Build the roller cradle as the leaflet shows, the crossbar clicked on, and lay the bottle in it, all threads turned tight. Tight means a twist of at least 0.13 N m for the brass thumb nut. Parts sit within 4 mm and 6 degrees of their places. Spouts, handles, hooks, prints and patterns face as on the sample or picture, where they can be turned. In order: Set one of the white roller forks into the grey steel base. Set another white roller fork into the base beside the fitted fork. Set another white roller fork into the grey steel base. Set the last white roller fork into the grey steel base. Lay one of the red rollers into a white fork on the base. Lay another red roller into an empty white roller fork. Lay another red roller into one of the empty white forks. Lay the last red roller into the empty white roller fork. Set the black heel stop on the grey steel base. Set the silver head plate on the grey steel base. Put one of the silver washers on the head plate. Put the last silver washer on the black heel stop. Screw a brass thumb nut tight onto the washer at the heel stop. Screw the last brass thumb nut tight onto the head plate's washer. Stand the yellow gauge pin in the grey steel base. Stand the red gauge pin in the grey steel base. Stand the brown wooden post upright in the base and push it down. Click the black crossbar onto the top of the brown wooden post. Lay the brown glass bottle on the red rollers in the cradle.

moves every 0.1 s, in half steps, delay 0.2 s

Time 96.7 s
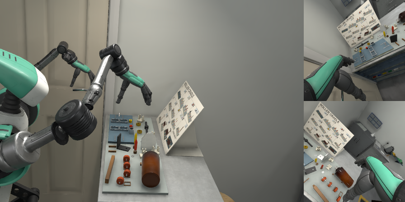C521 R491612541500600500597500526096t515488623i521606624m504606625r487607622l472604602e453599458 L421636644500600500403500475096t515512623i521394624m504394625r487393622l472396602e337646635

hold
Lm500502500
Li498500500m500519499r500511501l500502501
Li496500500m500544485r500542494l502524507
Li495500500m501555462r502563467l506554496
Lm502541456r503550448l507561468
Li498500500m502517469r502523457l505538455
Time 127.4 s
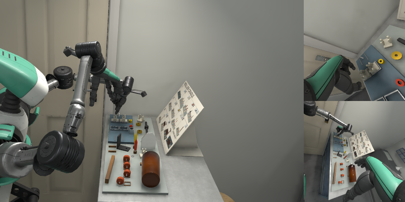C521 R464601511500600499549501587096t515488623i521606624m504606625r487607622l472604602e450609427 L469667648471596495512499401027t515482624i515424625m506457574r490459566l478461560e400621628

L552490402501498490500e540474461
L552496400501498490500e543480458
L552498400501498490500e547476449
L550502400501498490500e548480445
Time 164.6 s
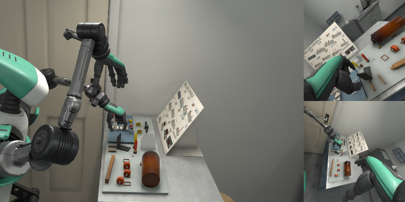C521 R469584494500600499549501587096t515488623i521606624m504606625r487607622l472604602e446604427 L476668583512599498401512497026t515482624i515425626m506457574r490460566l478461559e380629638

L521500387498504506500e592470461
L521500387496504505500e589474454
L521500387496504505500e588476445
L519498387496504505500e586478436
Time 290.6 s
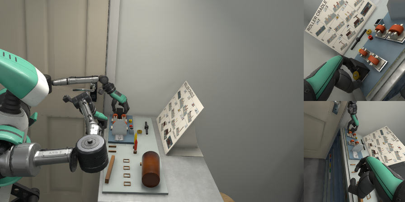C521 R450664564500600499550500587012t518528606i517566608m506543574r491540566l479539559e465629462 L470683674503599515401501516037t517479624i524427625m506427625r490459559l479461554e369639640

Lr500502503l500499503
Lt499500500r500502503
Lr500501503l500500503
hold
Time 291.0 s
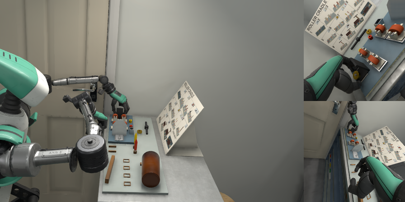C521 R450664564500600499550500587012t518528606i517566608m506543574r491540566l479539559e465629463 L470683674503599515401501516037t516479624i524427625m506427625r490461563l479460558e369639640

L500496500r500499501
L500488500r500499501
L501474498r500499501
L499448496
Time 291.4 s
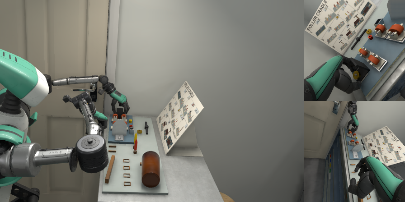C521 R450664564500600499550500587012t518528606i517566608m506543574r491540566l479539559e465629463 L470682674503599515401501516037t515479624i524427625m506427625r490460565l478461559e369639640

L500426492500498500500r500500501
L502410478500496500500
L504408462499494502500e502474499
L506416441498490501500
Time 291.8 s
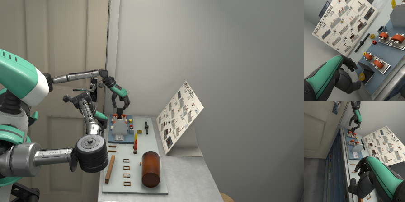C521 R450664564500600499550500587012t518528606i517566608m506543574r491540566l479539559e465629463 L470668672503599515401501515037t515479624i524427625m506427625r490460566l478461559e369636640

L507426423498486501500
L506442408498484501500
L509450401498484499500
L509456399496482499500
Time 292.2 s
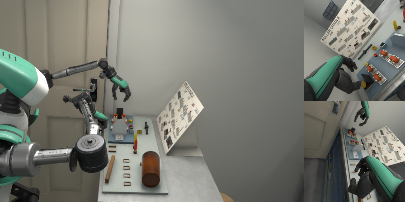C521 R450664564500600499550500587012t518528606i517566608m506543574r491540566l479539559e465629462 L470653657501599513400500506037t515479624i524427625m506427625r490460566l478461559e369632640

L510458397496482501500
L510458397496482501500e521476493
L510458397496482501500
L508456396496482499500
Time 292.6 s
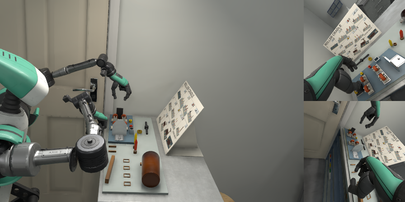C521 R450664564500600499550500587012t518528606i517566608m506543574r491540566l479539559e465629463 L472644635499599511400500493037t515479624i524427625m506427625r490460566l478461559e372629639

L508456396496482499500
L508456396496482499500
L508456396496482501500e549456478
L510458397496482501500e551452473
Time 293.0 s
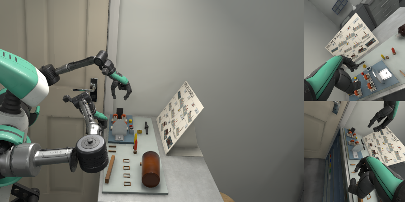C521 R450664564500600499550500587012t518528606i517566608m506543574r491540566l479539559e465629463 L473635614499600509402501480037t515479624i524427625m506427625r490460566l478461559e380623637

L510458397496482499500e553450467
L508460396496484499500
L507456398496484499500
L507458398496482499500
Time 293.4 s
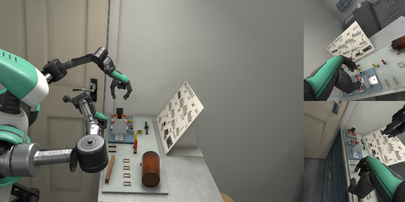C521 R450664564500600499550500587012t518528606i517566608m506543574r491540566l479539559e465629463 L474626592498600506405500467037t515479624i524427625m506427625r490460566l478461559e391613629

L508456396496482499500
L508456396496482499500e552448431
L510458397498482499500e538438421
L508458396499482498500e530434413
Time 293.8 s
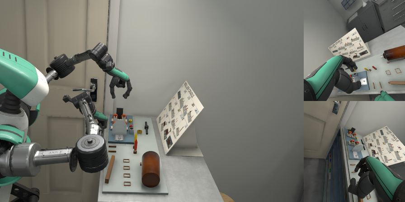C521 R450664564500600499550500587012t518528606i517566608m506543574r491540566l479539559e465629463 L475617570498600503411499455037t515479624i524427625m506427625r490460566l478461559e403603617

L507458398497482497500e529444410
L507456398497482497500e530456407
L507460400497484497500e531466403
L506464410497486497500e523474409
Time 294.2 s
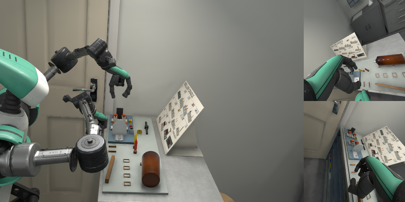C521 R450664564500600499550500587012t518528606i517566608m506543574r491540566l479539559e465629463 L476609549498600501417499444037t515479624i524427625m506427625r490460566l478461559e408591598

L506470425496488499500
L504478447498490499500
L501484467
L500492485501498498500
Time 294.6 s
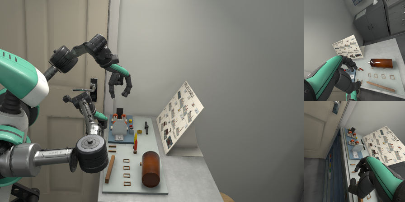C521 R450664564500600499550500587012t518528606i517566608m506543574r491540566l479539559e465629463 L477602532499600499423499437037t515479624i524427625m506427625r490460566l478461559e412587580

hold
hold
L500500500
hold
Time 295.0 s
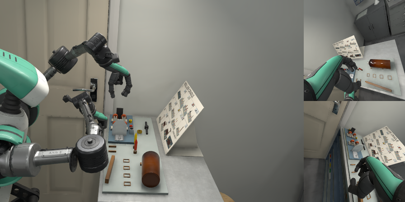C521 R450664564500600499550500587012t518528606i517566608m506543574r491540566l479539559e465629463 L477601531500600499423499436037t515479624i524427625m506427625r490460566l478461559e412586578

B500503501
B502511503
B504523506
B506535509
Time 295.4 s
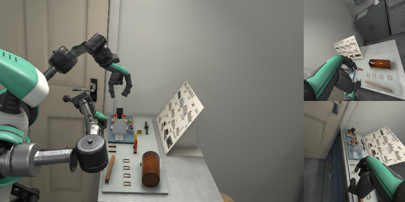C521 R450664565500600500549500587012t518528606i517566608m506543574r491540566l479539559e465629465 L477602531500600500424500436037t515479624i524427625m506427625r490460566l478461559e412587580

B508546513
B509555515
B510561517
B510564518
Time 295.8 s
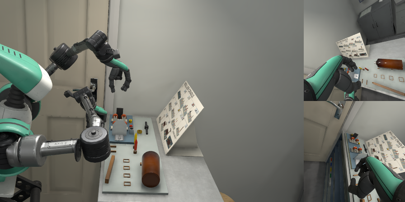C521 R446664587500600500546500589012t518528606i517566608m506543574r491540566l479539559e465629486 L474602554500600500426499433037t515479624i524427625m506427625r490460566l478461559e408587600

B511566518
B511565517
B510561517
B509555516
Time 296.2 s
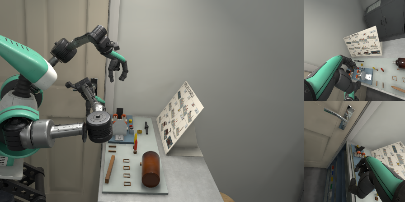C521 R439664619500600499542500591012t518528606i517566608m506543574r491540566l479539559e463629519 L469602588500600499429499429037t515479624i524427625m506427625r490460566l478461559e400587629

B508547513
B506538510
B504526507
B502514504
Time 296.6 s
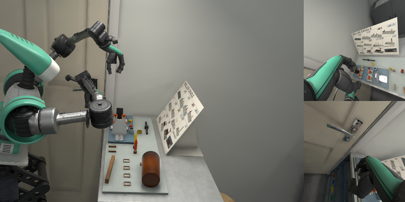C521 R432665644500600499538501592012t518528606i517566608m506543574r491540566l479539559e460629544 L463602614500600499432499427037t515479624i524427625m506427625r490460566l478461559e393587651

hold
hold
hold
hold
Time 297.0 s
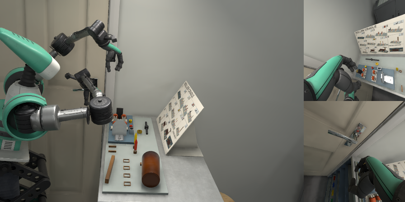C521 R431664647500600499538500593012t518528606i517566608m506543574r491540566l479539559e459629548 L462602617500600499433499426037t515479624i524427625m506427625r490460566l478461559e391587655

hold
hold
hold
hold
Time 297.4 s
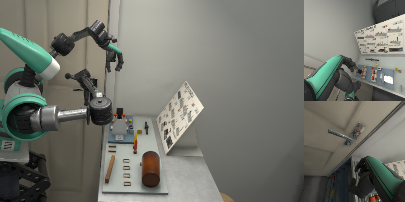C521 R431664647500600499538500593012t518528606i517566608m506543574r491540566l479539559e459629548 L462602617500600499433499426037t515479624i524427625m506427625r490460566l478461559e391587655

hold
hold
hold
Rt500497506i500505507m500500506
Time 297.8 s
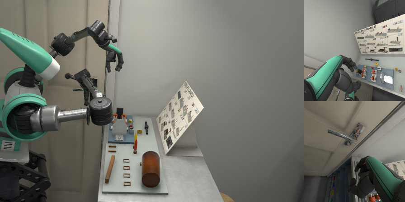C521 R431664647500600500538500593012t518528606i517566608m506543574r491540566l479539559e459629548 L462602617500600499433499426037t515479624i524427625m506427625r490460566l478461559e392587655

Rt500486515i499517515m499507525
Rt501472518i501531516m498531545
Rt499468511i506531508m501557542
Rt499475502i502518500m504557524
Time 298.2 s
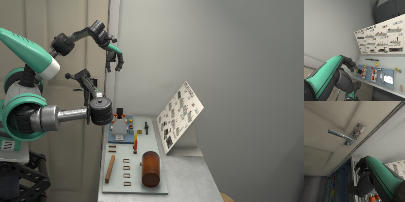C521 R431664647500600500538500593039t518514621i518587624m505549601r491540566l479539559e459629548 L462602617500600499433499426037t515479624i524427625m506427625r490460566l478461559e392587655

Rt497487499i504508499m500531505
Rt498494498m500513499
hold
Rt499500500i501498501m500499500
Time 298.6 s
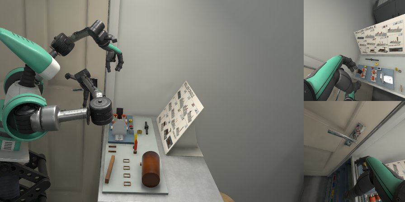C521 R431664647500600500538500593096t516490623i523606624m506603625r491540566l479539559e459629548 L462602617500600499433499426037t515479624i524427625m506427625r490460566l478461559e392587655

R507500498t499511501i501490501m500491500 L499494504
R518502497t500517501i500485501m500487500 L495484509
R539504492t500516501i500488500m500487500 L493468519
R563506488t500513500i500489499m500487500 L490448530
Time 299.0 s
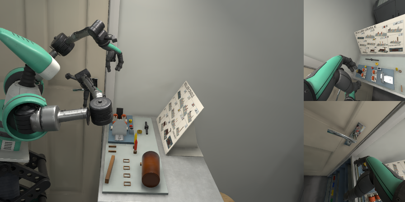C521 R433665646500600500538500593083t515498624i524596626m506597625r491540566l479539559e460630547 L462600618500600499433499426037t515479624i524427625m506427625r490460566l478461559e391586655

R585508484t500514500i500488500m500488500 L486430542
R599510479500498500500t500513500i500487500m500488500 L485418548498500499500e479480486
R606512477t500510500i500488500m500488500 L484418550e475474479
R608512478t500501500i500499500m500499500r499500499 L483426545e476474473
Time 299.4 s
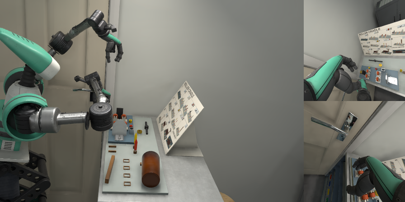C521 R449666643500600500537500593051t515516624i523580625m506581625r491540566l479539559e461634539 L460587626500600498433499426037t515479624i524427625m506427625r490460566l478461559e388583654

R608510478t500505500i500498500m500498500r500500497l500501498 L487442534e485482471
R607512480t500502500i500497500m500497500r499500500l500500501 L492462521e492490477
R609512480500498500500t500501500i500497500m500497500l500500501 L497480512
R610510478t500505499i500495499m500495499r500501498l500500499
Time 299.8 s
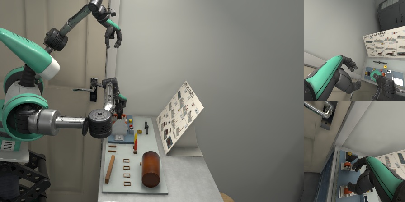C521 R471669638500600500537500593040t515521624i524575625m506576625r490540565l479539558e461637532 L458575633500600498432498426037t515479624i524427625m506427625r490460566l478461559e384580649

R605514479t500501500i501500500m500499500r501500500l501500500
R600518482t500504500i500498500m500498500r500500499l501500499e499508502
R581532485t500497501i500501501m500500501r500500502l500500501
R557546489l500500501
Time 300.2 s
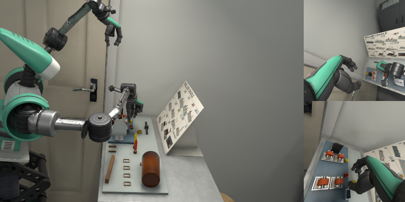C521 R494672633499600500536501593034t515523624i524572625m506573625r490540565l479539559e461640531 L458574634500600498432499426037t515479624i524427625m506427625r490460566l478461559e384579648

R529550493t500497500
R511540497
R502522499
R498508499
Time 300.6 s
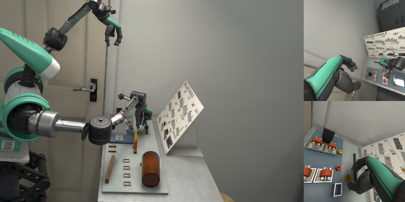C521 R502681631500600500536500593037t515521624i524573626m506572626r490540566l479539560e461644532 L458574634500600498432499426037t515479624i524427625m506427625r490460566l478461559e384579649

hold
hold
hold
hold
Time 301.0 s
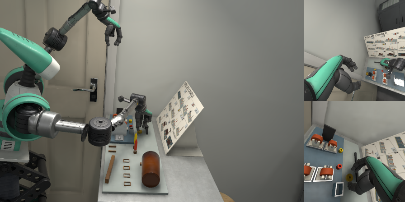C521 R502682631500600500536500593037t515521624i524573626m506572626r490540566l479539560e461645532 L458574634500600498432499426037t515479624i524427625m506427625r490460566l478461559e384579649

hold
hold
R500498500
hold
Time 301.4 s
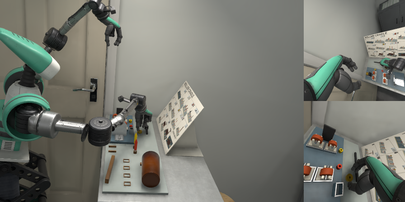C521 R502682631500600500536500593037t515521624i524573626m506572626r490540566l479539560e461645532 L458574634500600498432499426037t515479624i524427625m506427625r490460566l478461559e384579649

hold
R500500500500498500500
R500510500
R500522500500498500500
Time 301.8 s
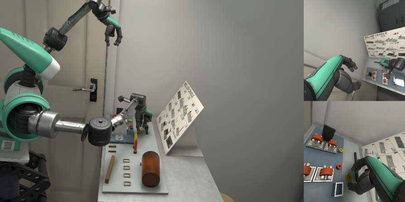C521 R502682631500600500535500594037t515521624i524573626m506572626r490540566l479539560e461645532 L458574634500600498432499426037t515479624i524427625m506427625r490460566l478461559e384579649

R500528500
R500526500
R500516500
hold
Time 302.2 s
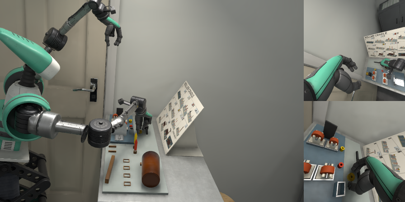C521 R502687631500600500535500594037t515521624i524573626m506572626r490540566l479539560e461647532 L458574634500600498432499426037t515479624i524427625m506427625r490460566l478461559e384579649

hold
hold
Rt500505500i500494500m500494500
hold
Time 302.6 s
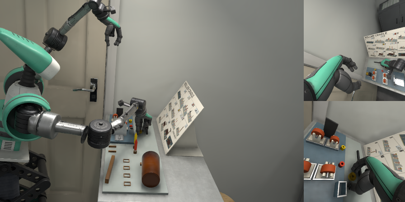C521 R502688631500600500535500594037t515521624i524573626m506572626r490540566l479539560e461647532 L458574634500600498432499426037t515479624i524427625m506427625r490460566l478461559e384579649

Rt500505500i500493500m500494500
Rt500504500i500494500m500494500
Rt500504500i500494500m500494500
Rt500501500i500493500m500494500
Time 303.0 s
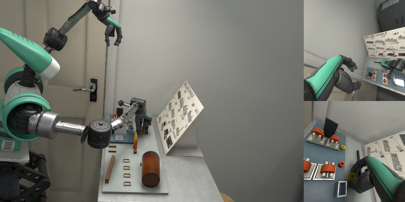C521 R502688631500600500535500594024t515526624i524565626m506565626r490540566l479539560e461647532 L458574634500600498432499426037t515479624i524427625m506427625r490460566l478461559e384579649

Rt500503499i500497499m500499499
Rt501508498i499497498m500498498r500500498l500500499
Rt501514497i499497498m500497498r500500497l500500497
Ri499495498m500495498l501500497
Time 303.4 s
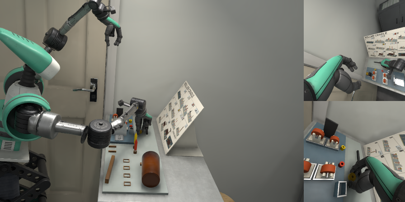C521 R502688631500600500535500594022t515526624i524562626m506563625r490540566l479539559e461647532 L458574634500600498432499426037t515479624i524427625m506427625r490460566l478461559e384579649

Ri499493498r500500497
Rm499494498r500500497l501501498
Rt501510497i499494498m499495498l500500498
Rt501508498i499495499m500496499r500500497l500500498
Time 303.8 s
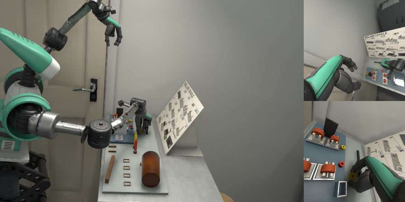C521 R502688631500600500535500594021t515528624i524563625m506563625r490540562l479539556e461647532 L458574634500600498432499426037t515479624i524427625m506427625r490460566l478461559e384579649

Rl500500498
R500492500r500501497l500501498
R500480500l500501498
R498456499e502476501
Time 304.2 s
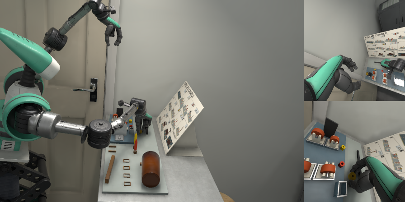C521 R502688631500600500535500594021t515527624i524563626m507563626r490540559l479540553e461647532 L458574634500600498432499426037t515479624i524427625m506427625r490460566l478461559e384579649

R498430499500502500500r499501499l500501499e502466501
R494410492500506500500e501460496
R487400486500510500500e500456494
R480402476500520500500r500501499e497454481
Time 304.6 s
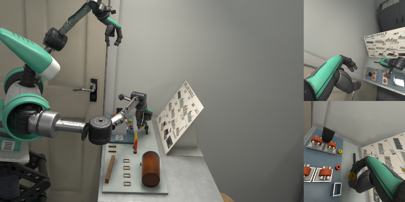C521 R501675631500600500536500593021t515527624i524563626m507563626r490542557l478541552e461641532 L458574634500600498432499426037t515479624i524427625m506427625r490460566l478461559e384580648

R470416465500530500500e496458470
R465438455500536500500t501510498i499494498m499495498r500501499l500500499e493466457
R463458453500538500500t501511497i499493498
R461478452498538501500t501512497
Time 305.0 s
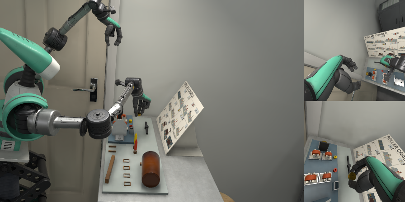C521 R496658624501600500554500584021t515527624i524563626m506562626r490542556l478541552e460633525 L458574634500600498432499426037t515479624i524427625m506427625r490460566l478461559e384579649

R459492452498540501500
R459502452498540501500m500495498
R461508452499540502500
R461518452499540502500
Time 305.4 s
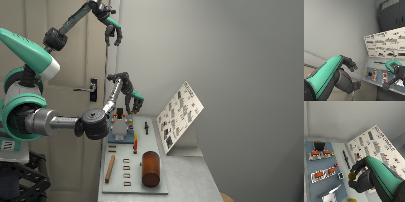C521 R487655614500600499575500566020t515527624i524563626m506562625r490543556l478541551e458630516 L458574634500600498432499426037t515479624i524427625m506427625r490460566l478461559e384579648

R461532454498538501500
R467546460498532501500e492504475
R475556470498524501500
R482560481500516500500t500510497i499494498m500496498
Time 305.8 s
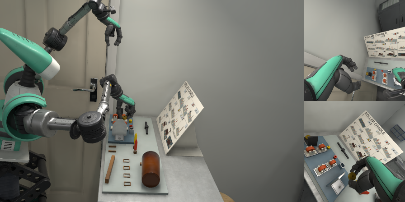C521 R479661605500600499590501543020t515527624i524563626m506562625r490543556l478541551e456631510 L458574634500600498432499426037t515479624i524427625m506427625r490460566l478461559e384579649

R491560489499510502500t500509498
R495552495i499495499m500497499
R496540499t501509498
R498524499
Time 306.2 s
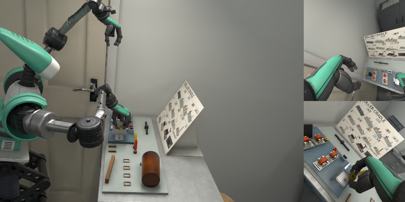C521 R477673602499600499593502535021t515527624i524563625m506562625r490543556l478541551e455635508 L458574634500600498432499426037t515479624i524427625m506427625r490460566l478461559e384579649

R500510500
hold
hold
hold
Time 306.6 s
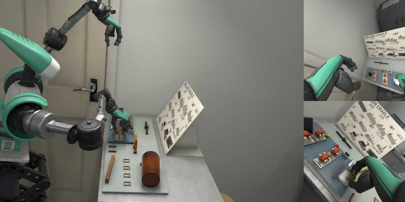C521 R477677602499600499593502536021t515527624i524563626m506563626r490543556l478541551e455636507 L458574634500600498432499426037t515479624i524427625m506427625r490460566l478461559e384579649

hold
R499506498501500498500
R499512498503502497500
R501516498
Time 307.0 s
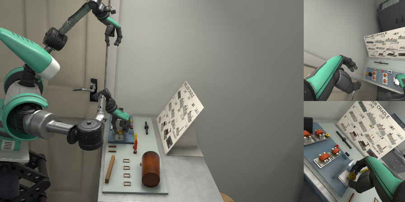C521 R477677602499600499593501536021t515527624i524563626m506563626r490543556l478541551e455636507 L458574634500600498432499426037t515479624i524427625m506427625r490460566l478461559e384579649

R500516500
R500518500
R500516500
R500510500
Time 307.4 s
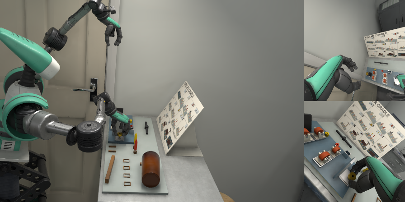C521 R477681602500600500594500535021t515527624i524563626m506563626r490543556l478541551e455638507 L458574634500600498432499426037t515479624i524427625m506427625r490460566l478461559e384579649

hold
hold
hold
hold
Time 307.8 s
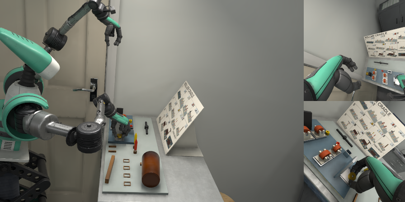C521 R477682602500600500594500535021t515527624i524563626m506562625r490543556l478541551e455639507 L457574634500600498432499426037t515479624i524427625m506427625r490460566l478461559e384579649

R500500500500504500500t501511498i499494498m500496498
R500500500500512500500t501509498i499495498e504492509
R500502500500522500500m500497498
R500500500500530500500m500497499
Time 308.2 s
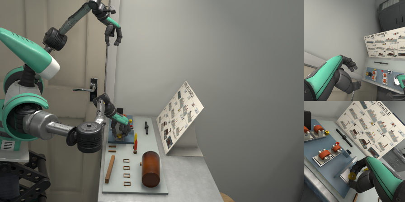C521 R477682602500600501595500531021t515527624i524562626m506562625r490543556l478541551e455638507 L458574634500600498432499426037t515479624i524427625m506427625r490460566l478461559e384579649

R500500500500534500500
R500500500500534500500t501511498i499494499m500496499
R500500500500526500500
R500500500500518500500t501512497i499494498
